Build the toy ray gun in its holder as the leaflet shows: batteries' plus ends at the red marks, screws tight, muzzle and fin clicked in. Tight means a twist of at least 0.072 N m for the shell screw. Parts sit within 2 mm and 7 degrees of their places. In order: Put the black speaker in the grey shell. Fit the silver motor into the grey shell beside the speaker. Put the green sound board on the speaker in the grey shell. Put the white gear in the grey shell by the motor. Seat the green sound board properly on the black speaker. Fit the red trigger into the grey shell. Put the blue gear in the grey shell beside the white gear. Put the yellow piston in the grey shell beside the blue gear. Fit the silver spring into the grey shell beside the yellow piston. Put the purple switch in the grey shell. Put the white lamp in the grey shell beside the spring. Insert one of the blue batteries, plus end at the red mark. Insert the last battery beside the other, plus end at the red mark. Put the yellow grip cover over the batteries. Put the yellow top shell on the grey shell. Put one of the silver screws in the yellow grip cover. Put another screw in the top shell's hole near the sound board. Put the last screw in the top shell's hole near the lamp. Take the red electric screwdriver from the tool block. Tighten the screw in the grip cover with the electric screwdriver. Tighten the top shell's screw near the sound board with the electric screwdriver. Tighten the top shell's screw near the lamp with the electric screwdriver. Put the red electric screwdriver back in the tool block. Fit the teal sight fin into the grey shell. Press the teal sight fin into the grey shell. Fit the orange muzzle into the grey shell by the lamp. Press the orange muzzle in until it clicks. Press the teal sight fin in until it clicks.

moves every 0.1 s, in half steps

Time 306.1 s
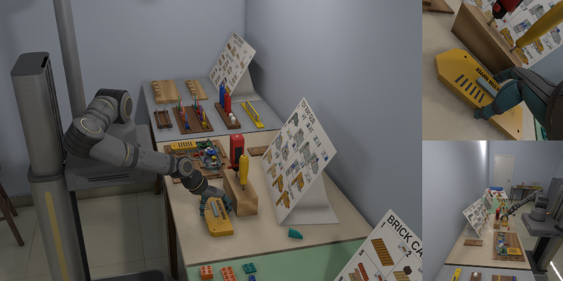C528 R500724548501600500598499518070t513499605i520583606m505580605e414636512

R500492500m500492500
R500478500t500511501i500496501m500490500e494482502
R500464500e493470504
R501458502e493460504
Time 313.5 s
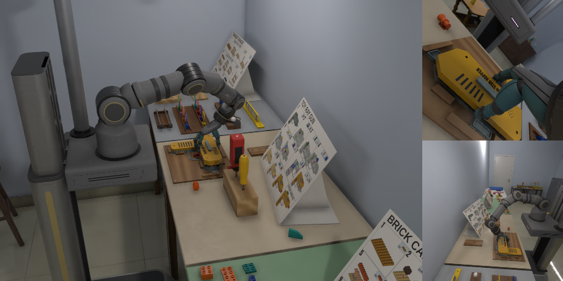C528 R495715643498600500403498477068t513499605i520581606m505579605e481628599

R502510499502500499500
R499510498
R499508498
hold
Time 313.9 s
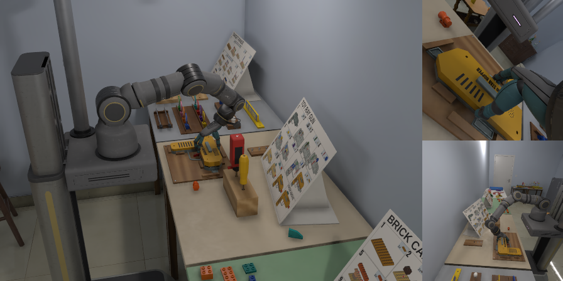C528 R495717643498600500403498477068t513499605i520581606m505579605e481629599

hold
hold
R502502499
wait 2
R500502500
R498502501
R497502499t499511501i501498501
hold
R498502497
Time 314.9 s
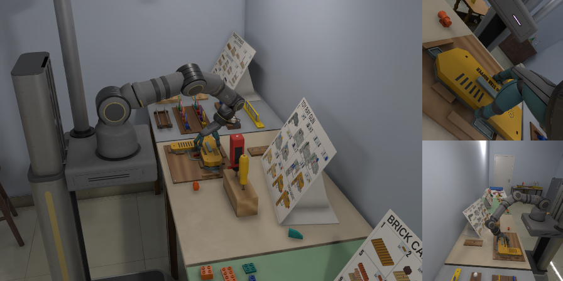C528 R495717643498600501403498477069t513499605i521582607m505578605e481629599

R499502496
hold
R502504496
R503504498
hold
R503502501
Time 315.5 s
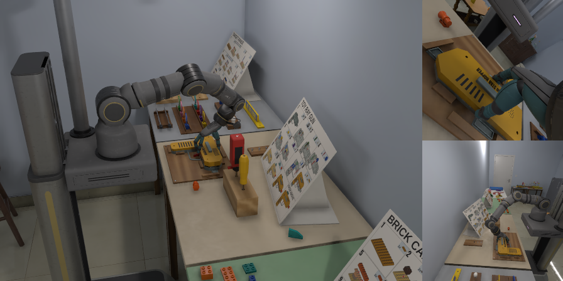C528 R495717643498600501403498477069t512499605i521582607m505578605e481629599

R502502499
R499502498
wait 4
R499500498t501512501i499498500
hold
hold
hold
R498502497
hold
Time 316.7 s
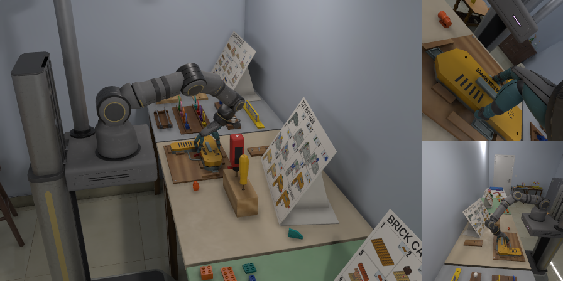C528 R495717643498600500403498477069t512498604i520581607m505577605e481629599

hold
R498502497
R498504497
hold
R501506497
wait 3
R499502498
R501500497
R501498497
R501496497
Rt502514501m500494499
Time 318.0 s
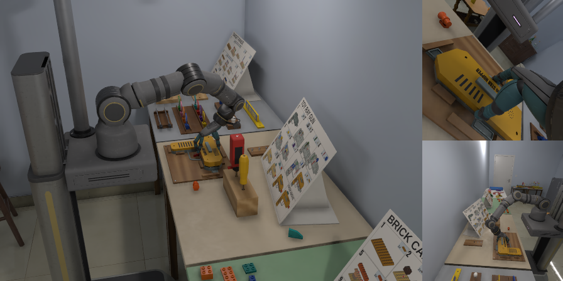C528 R495717642498600500403498477069t513498604i520581607m505577605e481628598

hold
R500498500
hold
hold
hold
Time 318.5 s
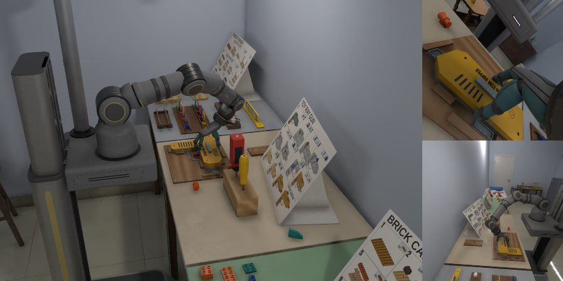C528 R495717643498600500403498477069t514498604i520581607m505578605e481628598

Rt499513501m500493500
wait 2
R499500498
hold
R499502498
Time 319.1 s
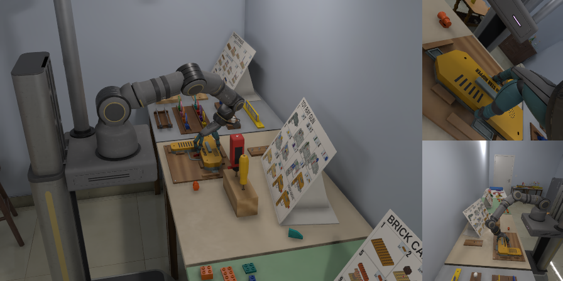C528 R494717643498600500403498477069t513498604i520581607m505578605e481628598

hold
R502502499
R502502499
hold
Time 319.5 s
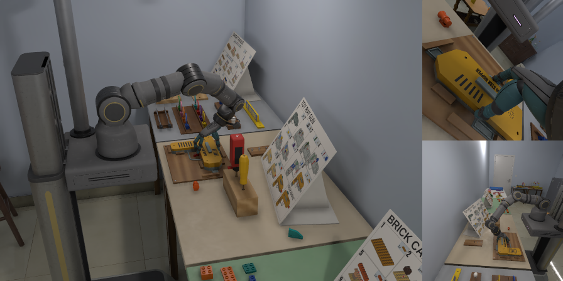C528 R495717643498600500403498477069t513498604i520581607m505578605e481629598

R499502498
hold
hold
hold
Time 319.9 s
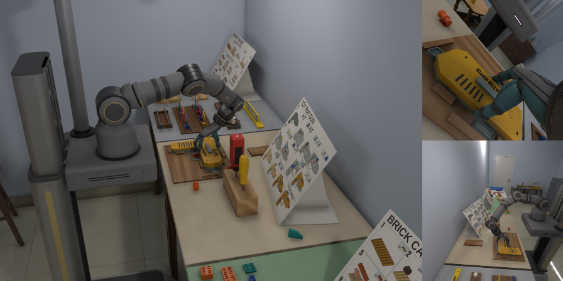C528 R494718643498600500403498477069t513498604i520581607m505578605e481629599

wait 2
Rt500510501i500499500m500494500
Rt500503500i500499500m500498500
Rt500499500i500501500m500501500
Rt500499500i500502500
R502500499t500499500m500503500
Rt500498501m500503500
Rt500497500m500503500
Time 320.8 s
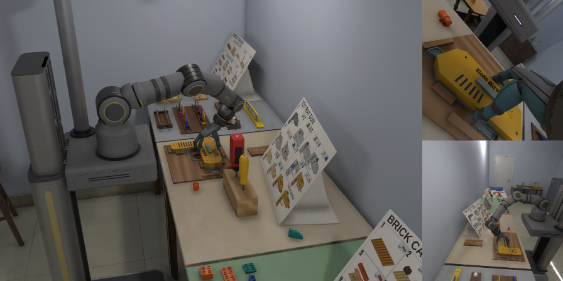C528 R494718643498600500403498477073t513495604i520582607m505581606e481629599

Rt500498500
Ri500502499
hold
R499496498
R499482498
R500466500i500503499
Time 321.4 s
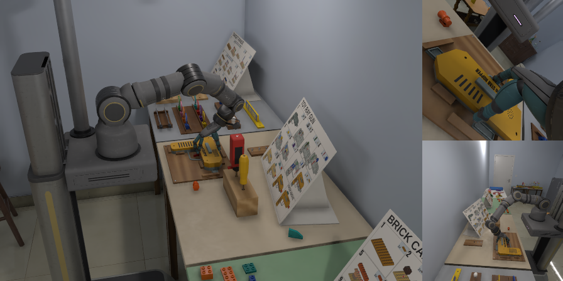C528 R494717643498600500403498477076t513493604i520581607m505582606e481628598

R501456504
R498456508t500499500i500505499m500504500
R498468508i501507498
hold
